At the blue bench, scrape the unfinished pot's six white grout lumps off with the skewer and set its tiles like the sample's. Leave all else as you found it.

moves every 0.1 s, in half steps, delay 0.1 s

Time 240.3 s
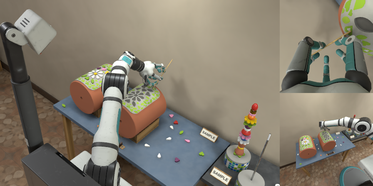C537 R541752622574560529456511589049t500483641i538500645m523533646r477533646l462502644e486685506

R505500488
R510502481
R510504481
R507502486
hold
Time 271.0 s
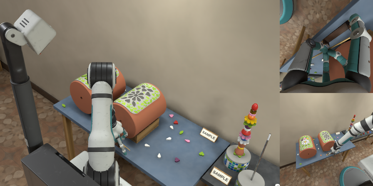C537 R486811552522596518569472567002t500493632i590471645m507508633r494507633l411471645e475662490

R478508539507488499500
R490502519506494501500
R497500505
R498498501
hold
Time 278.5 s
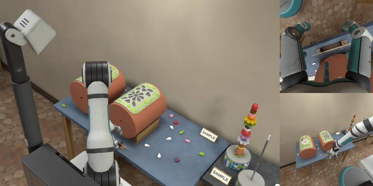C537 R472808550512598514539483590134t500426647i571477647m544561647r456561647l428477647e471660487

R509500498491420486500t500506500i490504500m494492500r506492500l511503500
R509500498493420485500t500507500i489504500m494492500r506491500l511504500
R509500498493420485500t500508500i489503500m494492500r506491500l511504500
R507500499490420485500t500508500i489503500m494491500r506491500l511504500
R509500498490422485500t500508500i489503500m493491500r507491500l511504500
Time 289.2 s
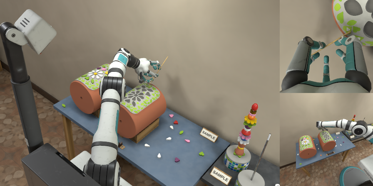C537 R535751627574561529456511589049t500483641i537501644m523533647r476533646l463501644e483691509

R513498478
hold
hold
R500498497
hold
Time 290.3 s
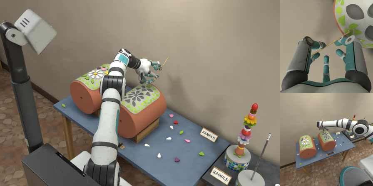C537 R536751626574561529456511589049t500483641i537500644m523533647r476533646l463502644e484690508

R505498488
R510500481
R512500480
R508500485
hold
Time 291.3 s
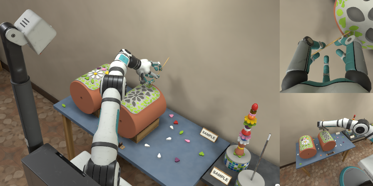C537 R537751625574561529456511589049t500483641i537501644m523533647r476533646l463502644e484689508

R498498501
R507498489
R513498481
R513498481
R505498493
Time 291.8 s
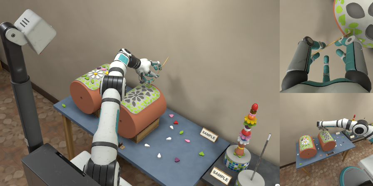C537 R537751626574561529456511589049t500483641i537502644m523533647r476533646l463502644e484689508

R495498507
R490498513
R490498513
R498498501
R505498488
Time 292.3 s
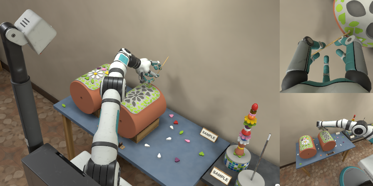C537 R536751627574561529456511589049t500483641i537501644m523533647r476533646l463502644e484692509

R512498480
R513498481
R505498493
R495498507
R489498515
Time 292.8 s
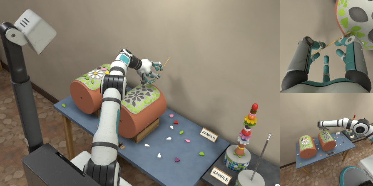C537 R538751625574561529456511589049t500483641i537501644m523533647r476533646l463502644e484689507

R490498513
R498498501
R508498488
R513498481
R513498481
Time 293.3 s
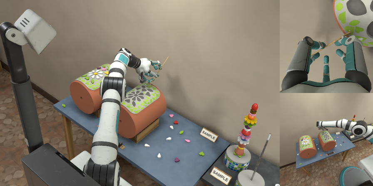C537 R537751627574561529456511589049t500483641i537501644m523533647r476533646l463502644e484691509

R505498493
R495498507
R489498515
R490498513
R498498501
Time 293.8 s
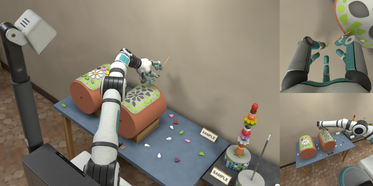C537 R537751627574561529456511589049t500483641i537501644m523533647r476533646l463502644e484692509

R507498486
R512498480
R513498481
R505498493
R495498507
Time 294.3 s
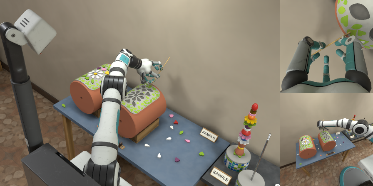C537 R538751626574561529456511589049t500483641i537501644m523533647r476533646l463502644e485689508

R489498515
R489498515
R488494510
R487490506
R484488506
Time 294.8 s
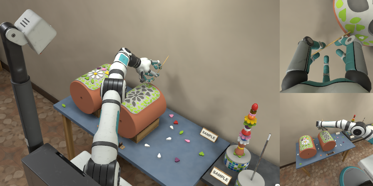C537 R536751629574561529456511589049t500483641i537501644m523533647r476533646l463502644e484694510

R478492508
R475500508
R477506506
R484512503
R492510499
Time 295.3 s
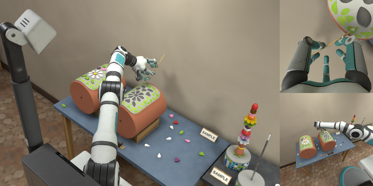C537 R530750632574560529456511589049t500483641i537501644m523533647r476533646l463502644e481700512

R501504492
R507494484
R512492480
R512494480
R507496486
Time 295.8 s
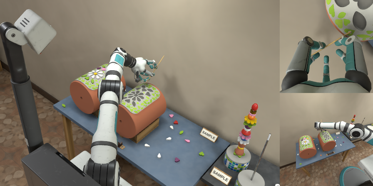C537 R531751630574560529456511589049t500483641i537501644m523533647r476533646l463502644e481696511

R504498492
hold
hold
R497500503
R492500509
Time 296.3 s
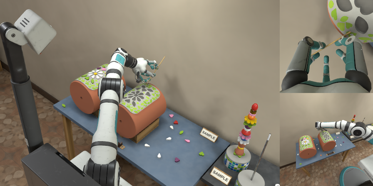C537 R531751629574561529456511589049t500483641i537501644m523533647r476533646l463502644e482694510

R489502515
R490502513
R498498501
R507494486
R513492478
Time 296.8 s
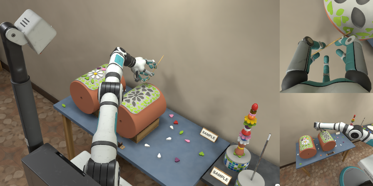C537 R530752632574561529456511589049t500483641i537501644m523533647r476533646l463502644e481701512

R513492481
R503496495
R494500508
R487504513
R491502511
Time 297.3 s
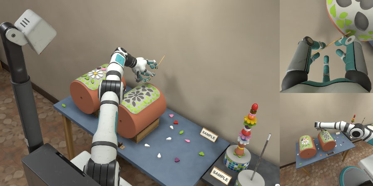C537 R531752631574561529456511589049t500483641i537501644m523533647r476533646l463502644e482697511

R500498500
R508494488
R513492478
R512494480
R505496493
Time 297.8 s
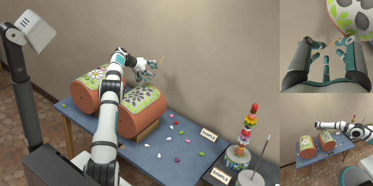C537 R532751630574560529456511589049t500483641i537501644m523533647r476533646l463502644e482697511

R495500507
R489504515
R489502512
R499498498
R507494486
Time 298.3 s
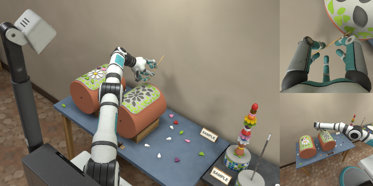C537 R530752632574561529456511589049t500483641i537501644m523533647r476533646l463502644e481702512

R513492481
R511494483
R505496493
R495500507
R490502513
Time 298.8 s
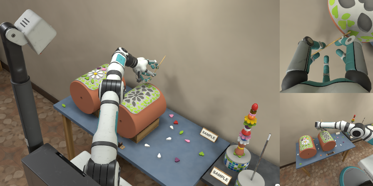C537 R532751630574560529456511589049t500483641i537501644m523533647r476533646l463502644e482696511

R491502511
R499498498
R507494486
R512492480
R511494483
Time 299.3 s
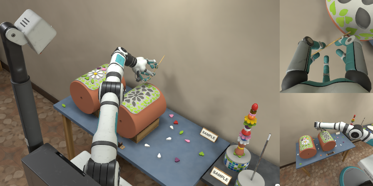C537 R532751631574560529456511589049t500483641i537501644m523533647r476533646l463502644e482700512

R505496493
R495500507
R490502513
R489502512
R494496508
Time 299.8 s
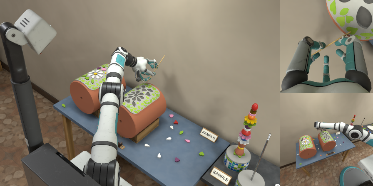C537 R531752632574561529456511589049t500483641i537501644m523533647r476533646l463502644e482701512

R497488503
R503480503
R505480503
R505486503
R503490500
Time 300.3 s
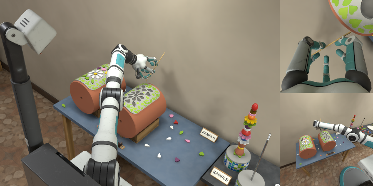C537 R531749635574561529456511589049t500483641i537501644m523533647r476533646l463502644e482709514

R502494496
hold
hold
hold
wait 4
R499474496506500501500e500466497
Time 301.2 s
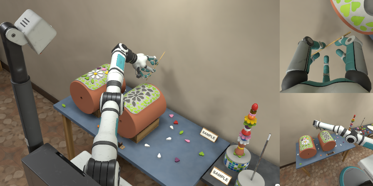C537 R532748636574560529456511589049t500483641i537501644m523533647r476533646l463502644e482716515

R496454495
R484454484498498501500
R469478476486494502500
R452494464472490500500
R437514453462486501500
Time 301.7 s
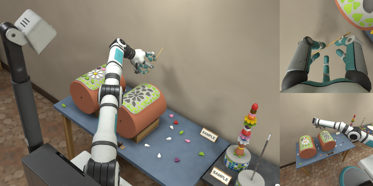C537 R527741633573562528453515587049t500483641i537501644m523533647r476533646l463502644e480705513

R428520445459484503500
R426518439459482503500
R426520437460478502500
R426520434463474502500
R427520431464474504500
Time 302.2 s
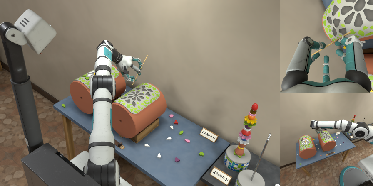C537 R508747618568571516439544566049t500483641i537501644m523533647r476533646l463502644e473690508

R425520429467472504500
R426522427468470506500
R427522423470468504500
R429524421471466503500
R429526421473466505500
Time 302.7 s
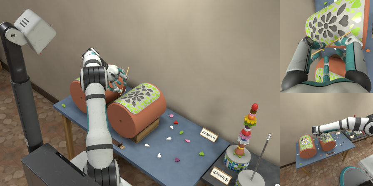C537 R488754599562577513424557531049t500483641i537501644m523533647r476533646l463502644e467672497

R433530420474464506500
R440536419475462508500
R449544417476460509500
R459556420478458508500
R477570426479458510500
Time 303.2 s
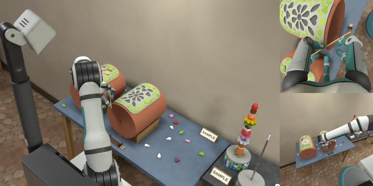C537 R471764578553583516417555489049t500483641i537501644m523533647r476533646l463502644e463660485

R493584433481460511500
R511592441482462513500
R523596447485462513500
R533598452486464514500
R535598458489466515500
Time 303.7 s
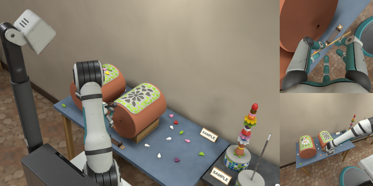C537 R471786563540590518423543454049t500483641i537501644m523533647r476533646l463502644e465657482

R540596467492468515500
R541590471494470515500
R537570479497476513500
R528550487499484511500
R518528493501492507500
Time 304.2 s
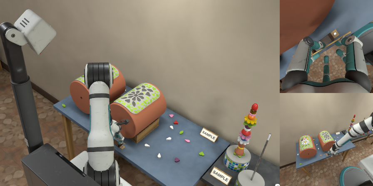C537 R481812555521596520436529429049t500483641i537501644m523533647r476533646l463502644e472663490

R509514495501496504500
hold
hold
hold
R502506499
R500516497
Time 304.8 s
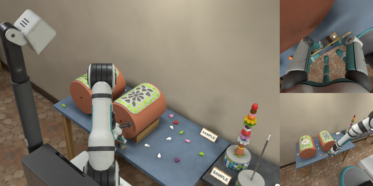C537 R483815555518596521437527427049t500483641i537501644m523533647r476533646l463502644e475665493

R500516497
R499512498
R500506500
hold
R500500497
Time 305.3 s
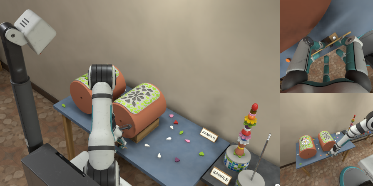C537 R483819555518596521437527427049t500483641i537501644m523533647r476533646l463502644e475668495

hold
hold
hold
Rt500514490i502496501l498496501
R499498496t500499500i501500500l499500500
R498496494
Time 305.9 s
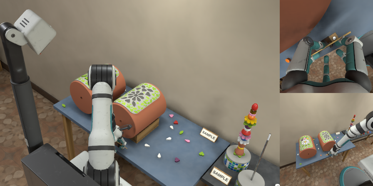C537 R483820555518596521437527428049t500483641i537502644m523533647r476533646l463503644e475668495

R498496494t500499500m501501500r499501500
R496496493t500500499i502498500m501502500r499502500l498498500
R494498492t500500499m502502500r498502500
R494498492t500495500i506496501m503504500r497504500l494496501
R495498491t500483503i509490502m504505500r496505500l491490502
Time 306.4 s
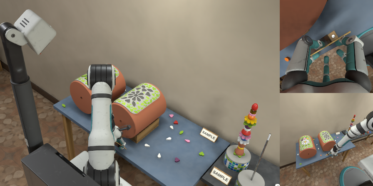C537 R482819553518596521437527428054t500480641i539501643m525534647r475534647l461502644e474668494

R496496493t500476505i511489503m503503500r497504500l490489503
R498496494t500482504i504488502m501501500r499501500l497488502
Rt500492502i499493501m499499500r501499500l502492501
Rt500499501i496496500m499498500l505496500
Ri496499500m498498500r502498500l504499500
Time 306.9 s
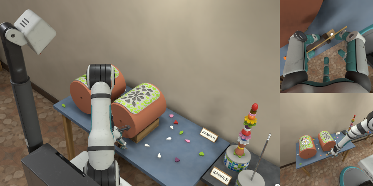C537 R481819552518596521437527428074t500457646i546487646m527537647r472538647l455487647e474667494

Ri496500500m498497500r502498500l504500500
Ri496501500r502497500
R500496497
R497488497
R494472492
